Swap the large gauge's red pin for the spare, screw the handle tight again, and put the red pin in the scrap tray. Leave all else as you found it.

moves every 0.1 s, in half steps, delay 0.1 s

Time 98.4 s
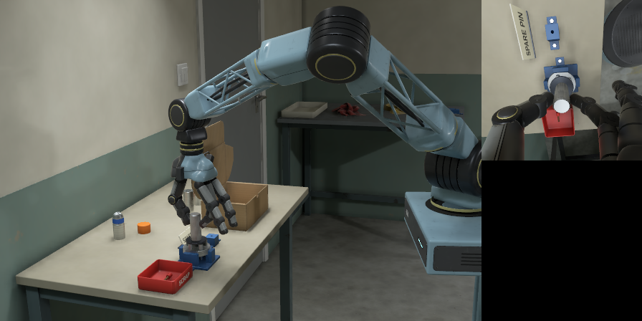C514 R467628613500600500589500453025t500475675i530595676m500523678r470601674e548516543

Rt500496500m500504500r500502499
Rt500496500r500505497
R500498500500494500500t500498500i500510495r500510494
R500498500500462500500i500514492r500516489e506488511
R500500500500426500500i500516489r500510493
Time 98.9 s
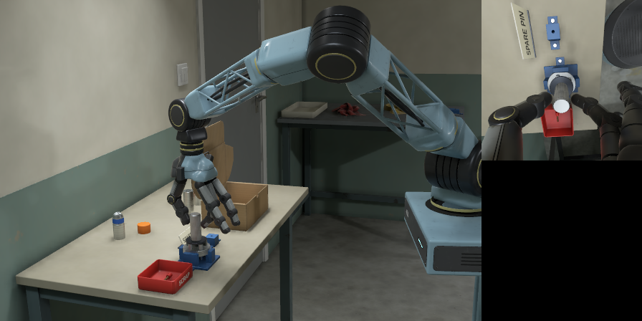C514 R467628613500600500590500457033t500471675i530605671m500527678r470608670e548515543

R501500502500406500500i500515489r500513490
R501498502500402500500t500499500i500511491m500501500
R501498502500402500500i500507495r500508493e513466540
R500500500500402500500
R500500500500400500500i500502499r500504496
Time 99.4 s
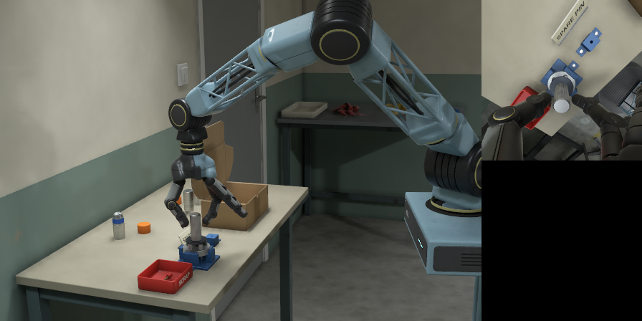C514 R468628613500600500593500537035t500470675i530624658m500528678r470621660e551507552

R500498500500400500500
R500498500500398500500r500504496
R500500500500398500500i500501499r500503497e510474543
R500500500500400500500
R500498500500400500500
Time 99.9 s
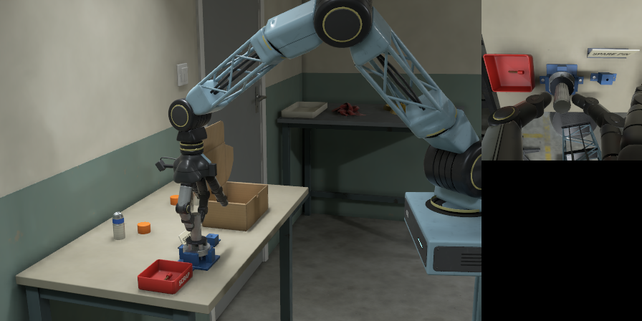C514 R467628613500600500528500596035t500470675i530623659m500528678r470621661e553500564

R502498499500400500500r500503497
R501498502500400500500
R501500502500400500500r500503497
R500500500500398500500r500503497e507488540
R500500500499398498500r500503497
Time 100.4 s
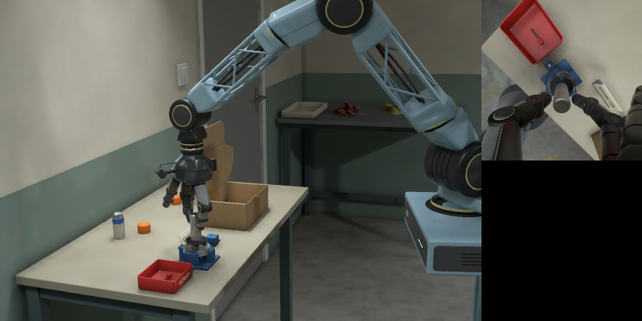C514 R467628613500600500443500582035t500470675i530623659m500528678r470619662e556494576

R502498499499400498500r500506494
R501498502500400500500
R501500502498400501500
R500500500500400500500
R500500500500400500500e505494534
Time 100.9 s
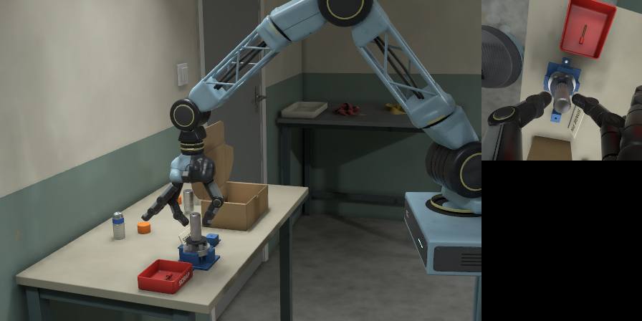C514 R467628613500600500400500507035t500470675i530623659m500528678r470619662e558492586

R502500499500398500500
R500500500500398500500
R499500503500400500500
R500498500500400500500
R500498500500400500500
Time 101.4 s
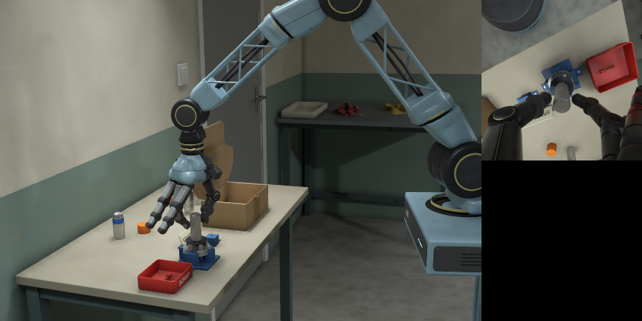C514 R467628613500600500433500426035t500470675i530623659m500528678r470619662e559490596

R500498500500398500500
R501500502499400498500e502500533
R500500500499400498500
R500500500500400500500
R500500500500398500500
